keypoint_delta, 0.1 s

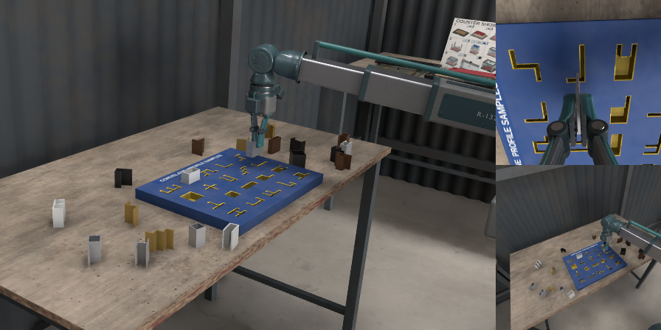R 60 516 1538, 0 100 0, 84 0 -54, 2. Base. Camera 1465, 2 36 93, 100 -6 0

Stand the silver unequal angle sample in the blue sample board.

R517519515505500498497500503
